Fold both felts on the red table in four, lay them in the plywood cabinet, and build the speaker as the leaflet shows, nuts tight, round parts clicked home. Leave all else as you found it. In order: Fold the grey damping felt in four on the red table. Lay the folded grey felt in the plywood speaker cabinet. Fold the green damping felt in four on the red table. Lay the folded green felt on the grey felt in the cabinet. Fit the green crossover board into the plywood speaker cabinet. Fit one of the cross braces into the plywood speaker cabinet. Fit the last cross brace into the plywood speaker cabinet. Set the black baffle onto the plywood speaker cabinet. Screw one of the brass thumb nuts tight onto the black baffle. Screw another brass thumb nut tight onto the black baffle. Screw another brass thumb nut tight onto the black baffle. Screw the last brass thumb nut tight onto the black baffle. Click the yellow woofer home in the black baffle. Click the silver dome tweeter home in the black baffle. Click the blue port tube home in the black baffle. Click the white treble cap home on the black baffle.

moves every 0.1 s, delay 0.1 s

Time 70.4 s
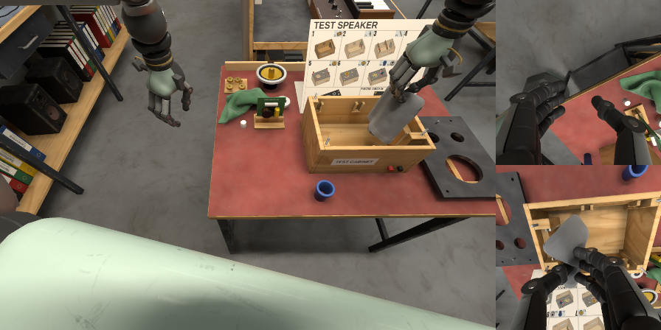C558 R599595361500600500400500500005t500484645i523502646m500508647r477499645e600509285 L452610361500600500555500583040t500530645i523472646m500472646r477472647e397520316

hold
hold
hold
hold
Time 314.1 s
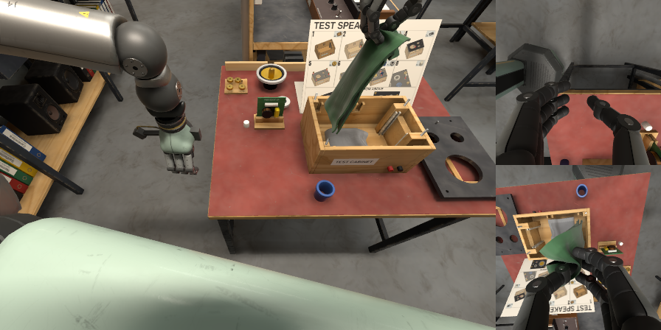C558 R565557358500600500400500501004t500489645i523501645m500511647r477500646e570486277 L460625331500600500507500600026t500523645i523479647m500478647r477479647e395526316

R534507498e517510507
R534510498e518510506
R532511498e517510506
R530512499e516511506
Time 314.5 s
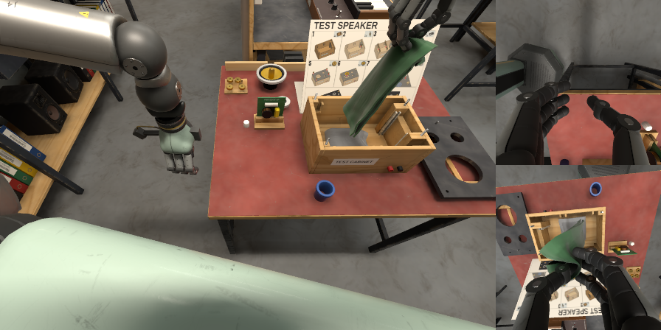C558 R580560358500600500400500501004t500489645i523501645m500511647r477500646e578488278 L460625331500600500506500600026t500523645i523479647m500478647r477479647e394526316

R529513498e515511506
R528514498e515512505
R526515498e515512505
R525516499
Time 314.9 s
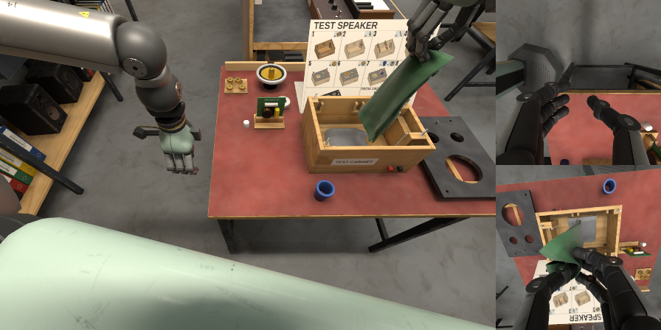C558 R592566358500600500400500501004t500489645i523501645m500511647r477500646e586492280 L460625331500600500506500600026t500523645i523479647m500478647r477479647e394526316

R521516499
R517516498
R513515498
R511515499
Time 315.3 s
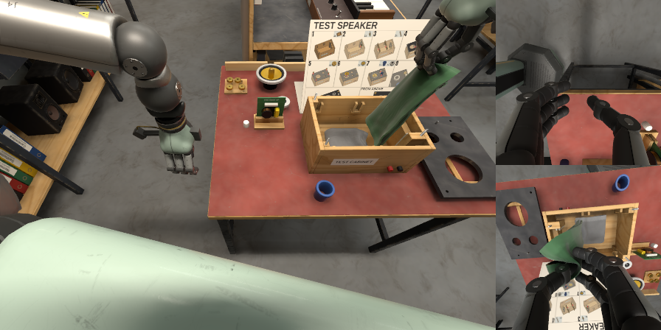C558 R600574358500600500400500501004t500489645i523501645m500511647r477500646e592497280 L460625331500600500506500600026t500523645i523479647m500478647r477479647e394526316

R508515499
R507514498
R504511498
R502507499
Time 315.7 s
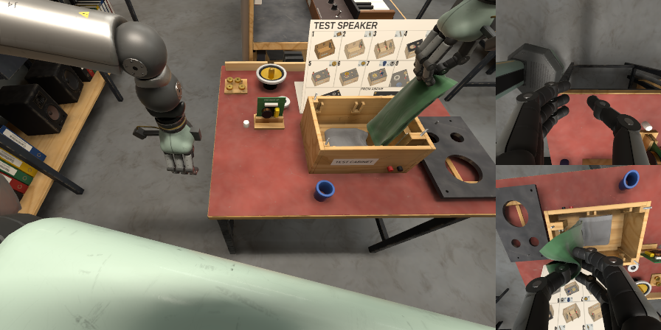C558 R604581358500600500400500501004t500489645i523501645m500511647r477500646e596500280 L460625330500600500506500600026t500523645i523479647m500478647r477479647e394526316

hold
hold
hold
R500500498
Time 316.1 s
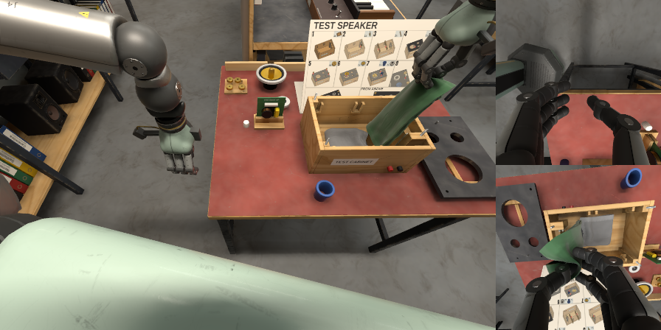C558 R604582358500600500400500501004t500489645i523501645m500511647r477500646e597501281 L460625331500600500506500600026t500523645i523479647m500478647r477479647e394526316

hold
hold
hold
R498503499
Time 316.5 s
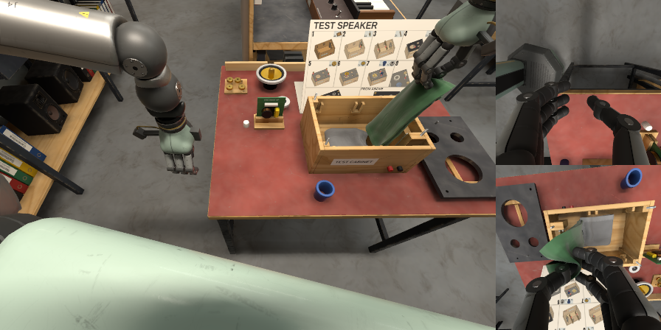C558 R604582358500600500400500501004t500489645i523501645m500511647r477500646e597501281 L460625331500600500506500600026t500523645i523479647m500478647r477479647e394526316

R496507499
R494511498e506511505
R493513498
R491513499
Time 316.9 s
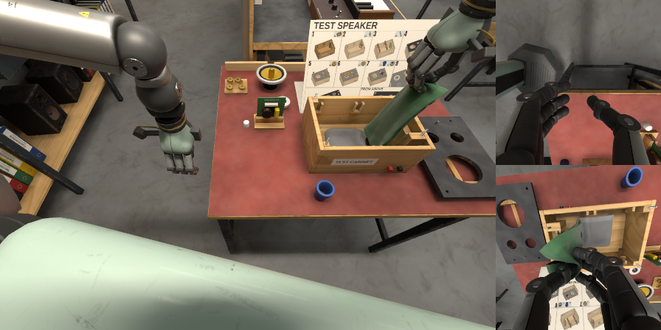C558 R602586358500600500400500501004t500489645i523501645m500511647r477500646e599503281 L460625331500600500507500600026t500523645i523479647m500478647r477479647e394526316

R488511498
R485509498
R484508499
R484508499
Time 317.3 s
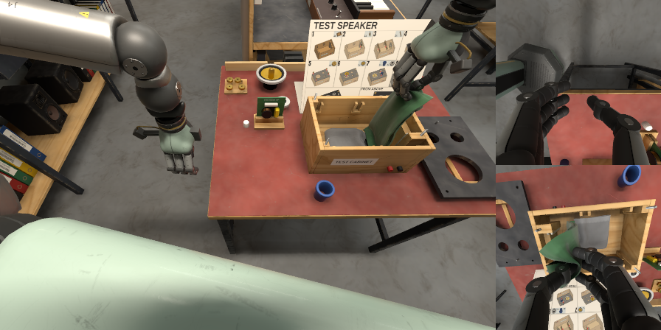C558 R597591358500600500400500501004t500489645i523501645m500511647r477500646e601505282 L460625331500600500506500600026t500523645i523479647m500478647r477479647e394526316

R484508498
R484509498
R486509499
R487510499
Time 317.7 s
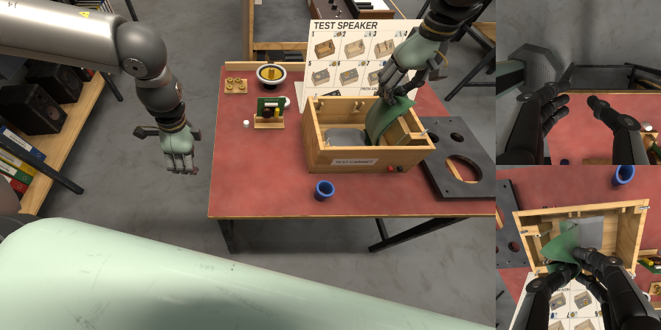C558 R590595358500600500400500501004t500489645i523501645m500511647r477500646e600507283 L460625331500600500506500600026t500523645i523479647m500478647r477479647e394526316

R487511499
R487512498500500501500
R488512498
R489512499
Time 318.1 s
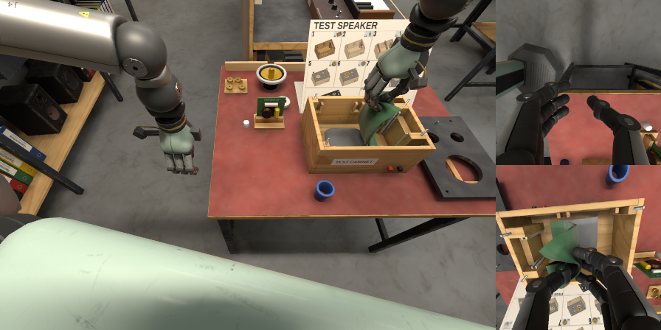C558 R584600358500600500400500501004t500489645i523501645m500511647r477500646e600509285 L460625331500600500506500600026t500523645i523479647m500478647r477479647e394526316

R488512499
R487512498
R488512498
R488512499
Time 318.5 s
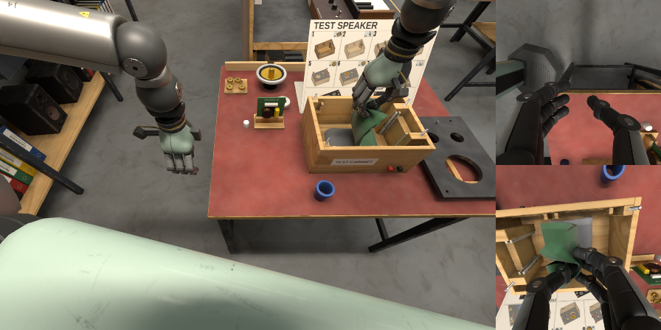C558 R579606358500600500400500501004t500489645i523501645m500511647r477500646e600512287 L460625331500600500506500600026t500523645i523479647m500478647r477479647e394526316

R488512499
R488513498
R489513499e498513508
R489513499e498514508
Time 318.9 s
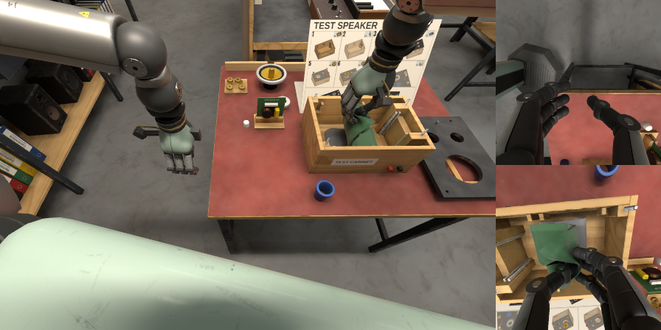C558 R574612358500600500400500500004t500489645i523501645m500511647r477500646e599515290 L460625331500600500506500600026t500523645i523479647m500478647r477479647e394526316

R490513499
R492510498
R494506498
R496503498
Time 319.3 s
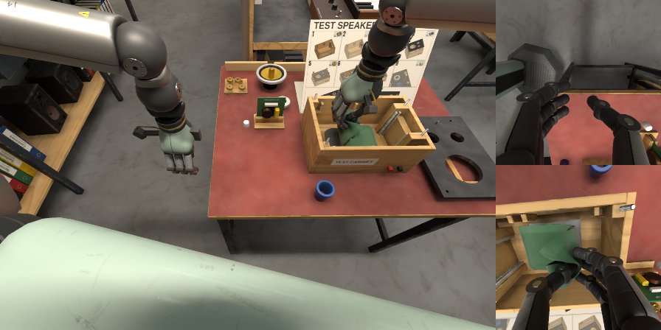C558 R569617358500600500400500500004t500489645i523501645m500511647r477500646e598519292 L460625330500600500506500600026t500523645i523479647m500478647r477479647e394526316

hold
hold
R501499499
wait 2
R504501499
R508503499
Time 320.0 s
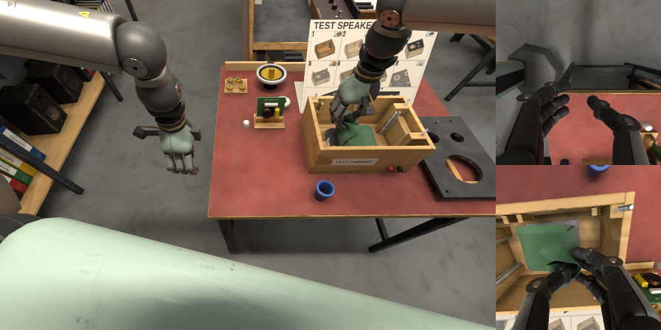C558 R569618358500600500400500500004t500489645i523501645m500511647r477500646e598520293 L460625330500600500506500600026t500523645i523479647m500478647r477479647e394526316

R512505499
R514506499
R515507499499500500500
R515508498497500500500
